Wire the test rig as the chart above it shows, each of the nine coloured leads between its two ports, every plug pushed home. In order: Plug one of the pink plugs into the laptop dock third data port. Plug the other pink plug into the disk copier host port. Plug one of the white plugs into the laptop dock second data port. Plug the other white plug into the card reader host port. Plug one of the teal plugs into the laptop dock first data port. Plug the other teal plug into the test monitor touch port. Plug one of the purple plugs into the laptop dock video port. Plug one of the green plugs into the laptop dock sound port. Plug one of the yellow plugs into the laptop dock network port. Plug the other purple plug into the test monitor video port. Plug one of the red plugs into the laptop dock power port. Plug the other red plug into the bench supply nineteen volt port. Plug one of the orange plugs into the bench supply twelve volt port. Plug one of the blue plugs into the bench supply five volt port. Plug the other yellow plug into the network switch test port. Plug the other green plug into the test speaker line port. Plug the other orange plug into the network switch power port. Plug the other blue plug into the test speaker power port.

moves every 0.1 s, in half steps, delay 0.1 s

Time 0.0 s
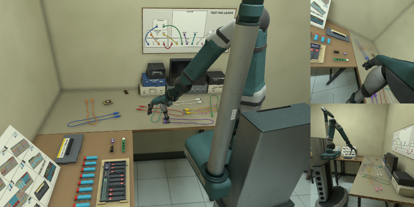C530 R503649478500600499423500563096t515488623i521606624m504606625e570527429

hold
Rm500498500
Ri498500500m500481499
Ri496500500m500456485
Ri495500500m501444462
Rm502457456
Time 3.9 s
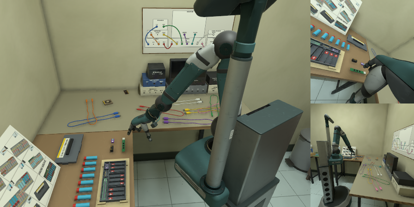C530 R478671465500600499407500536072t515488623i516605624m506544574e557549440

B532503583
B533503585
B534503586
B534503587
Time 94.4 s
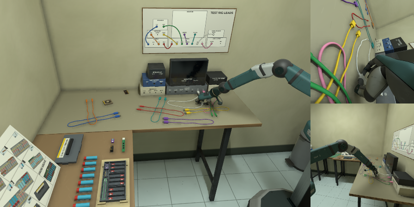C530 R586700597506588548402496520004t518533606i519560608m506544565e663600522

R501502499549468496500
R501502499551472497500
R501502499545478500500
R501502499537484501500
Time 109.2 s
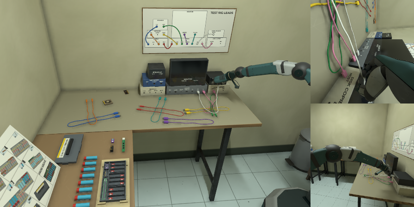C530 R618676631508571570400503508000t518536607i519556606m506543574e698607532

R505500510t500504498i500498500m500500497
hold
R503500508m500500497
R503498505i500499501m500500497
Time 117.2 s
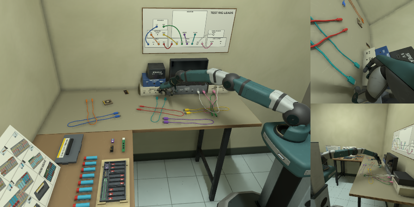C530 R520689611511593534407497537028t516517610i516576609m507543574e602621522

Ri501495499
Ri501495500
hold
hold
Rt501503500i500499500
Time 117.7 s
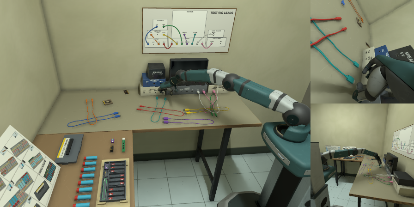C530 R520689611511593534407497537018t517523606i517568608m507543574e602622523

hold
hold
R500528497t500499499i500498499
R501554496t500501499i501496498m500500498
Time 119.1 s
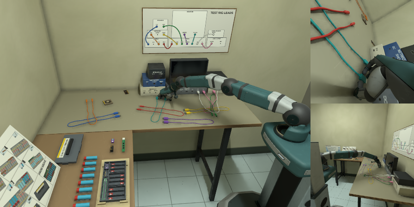C530 R520701610511593534407497537012t517527606i517566607m507543574e601629523

Ri501495500
Ri501494500
Ri501494500
Rt500497500i500499499
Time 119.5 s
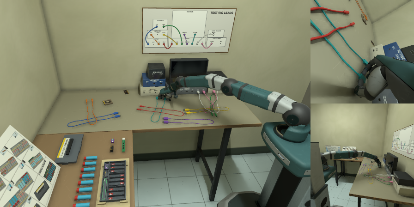C530 R520700610511593534407497537006t518532606i518562608m507543574e601629523

Rt500500499i500498498m500500499
Rt500502498m500500497
Rt500504499i500497499
Rt500502499m500500497
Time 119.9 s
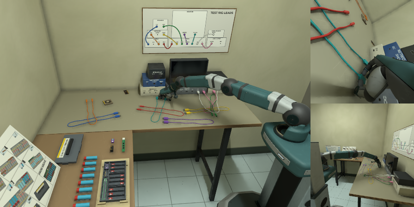C530 R520700610511593534407497537006t518531606i518560608m507543573e601629523

R500500500t500501500m500500497
hold
hold
R500500500511488496500
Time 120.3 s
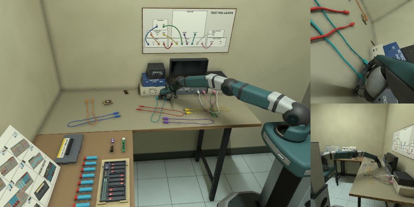C530 R520700610511593534407497537005t518532606i518560608m507543569e601629523

R501500499524476491500
R500502497536468489500
R500502497543464490500
R500502497550466491500
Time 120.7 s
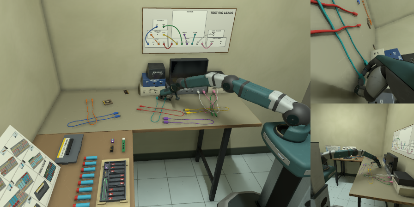C530 R520700611509587549403497523005t518532606i518560608m507543569e601623522

R501502499553470494500
R501502499548476497500
R501504499538482499500m500501499
R501502499524490500500t500501500
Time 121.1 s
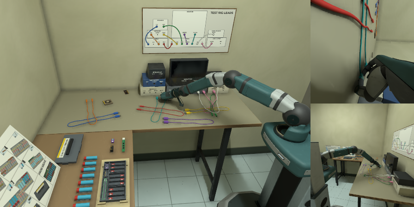C530 R519699611499564577400497501004t518532606i518560608m507543568e601616521

Rt500502499i501496498m500501498
Ri501495498m500500498
Rt500502499m500500498
Rm500500498
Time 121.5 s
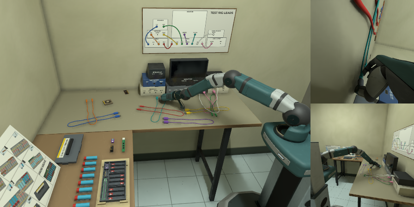C530 R519699611495556583400497496004t518533606i518560608m507544566e601616520

hold
hold
R500502503492504501500
R500502503484506500500
hold
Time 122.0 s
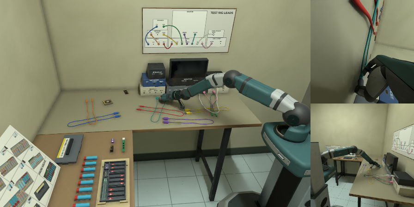C530 R519699611496557582400497497004t518533606i518560608m507544565e601616521

hold
hold
hold
R500498500t501506498i502491496m500500501
R500482500t502512494i503486492
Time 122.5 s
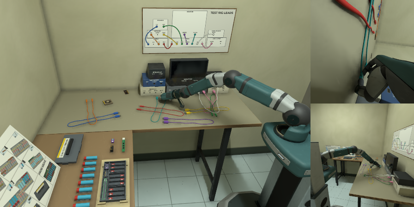C530 R519699611498561579400497499004t518533606i518560608m507544565e601616521

R500460497t502516492i503483490m500500499
R502442480499498501500t501514493i501485491
R503440460497498500500t500511495i498488493m500501497
R506442439496496499500t501508497i499491495
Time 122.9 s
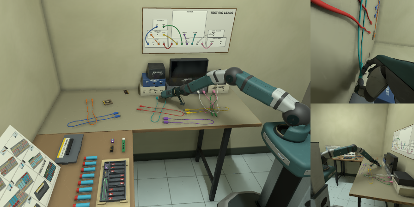C530 R520693610497562579400497499004t518533606i520559608m507544564e602610519

R508450424496494499500t502509495i501489494
R508460427496494499500t502511494i503488493
R508470443496496499500t502513493i503486492
R504484469t501515492i503485491
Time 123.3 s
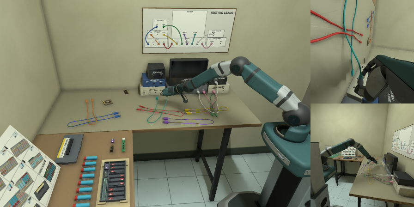C530 R521682596495563577400497495005t518533607i518559609m507545562e604593512

Rt501516491i501484489
Rt501513494i501487492
Rt501508496i501491495
hold
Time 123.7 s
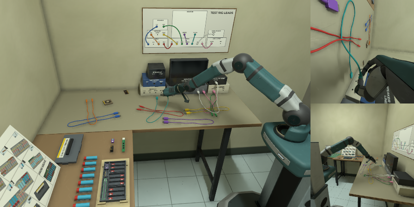C530 R521680592494564576400498494004t518533607i520559609m507545562e605590510

B493500500
B481500500
B467500500
B455500500
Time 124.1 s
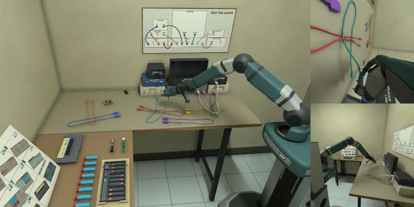C530 R524681592494565576400498494004t518533607i519559609m507545562e608590511

B445500501
B438500501
B434500501
B434500501
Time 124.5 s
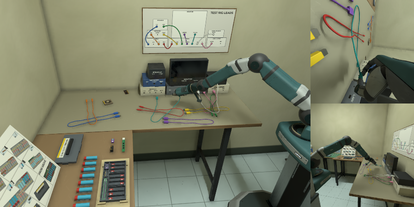C530 R545681595494565576400498494005t519533607i519559609m507545562e629590513

B437500501
B444500501
B454500500
B466500500
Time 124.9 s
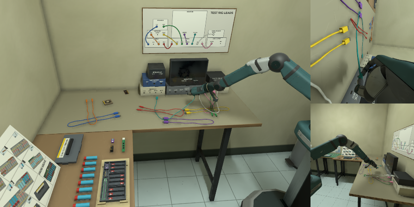C530 R571680597494564576400497494005t519533607i519559609m507545562e654590515

B480500500
hold
hold
hold
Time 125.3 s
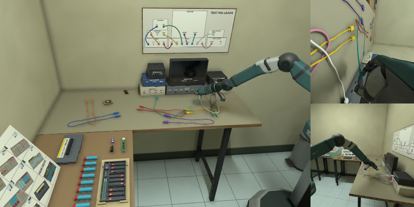C530 R580680598494564576400497494005t519533607i519559609m507545562e664590516

hold
hold
hold
hold
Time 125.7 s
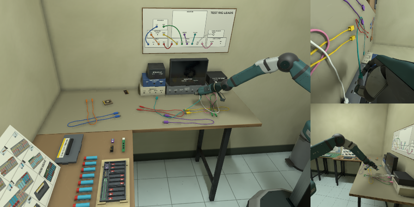C530 R580680598494565576400497494005t519533607i519559609m507545562e664590516

R498504520504500501500
R495508539510502504500
R492512554514502505500
R492512560514502505500
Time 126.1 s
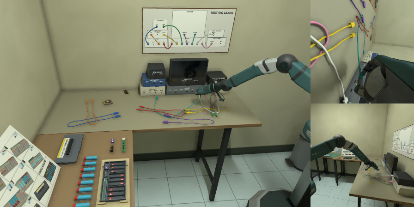C530 R579681602493562578400497494005t519533607i519559609m507545562e663593518

R491512561516502506500t501509496i501490494
R491512561516502506500t501511495i501489493
R492512557514502505500t501512494i502487492
R493510547513500503500t501514492i503486491
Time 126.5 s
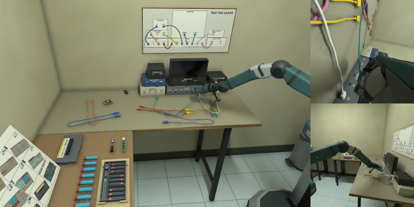C530 R578683615493553584400493495005t519533607i519559609m507545562e662603523

R495506527509500502500t501516491i502485490
R499500510504500501500t502517491i501483489
Rt501514493i503486492
Rt500509495i502490494m500500499
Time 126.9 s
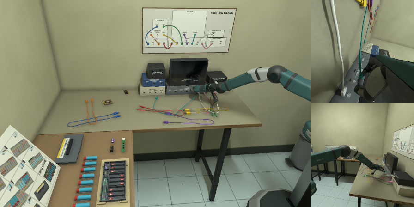C530 R577685621492548587400492495004t519533607i518559608m507545562e662610526

Rt500508496i502492495
hold
Rm500500501
hold
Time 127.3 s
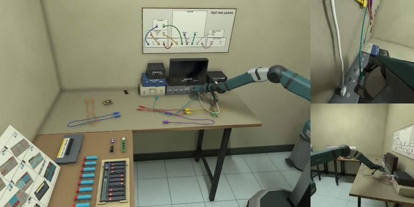C530 R577684621492548588400492495004t519533607i519559608m507545562e662610526

hold
B505500500
B517500499
B528500498
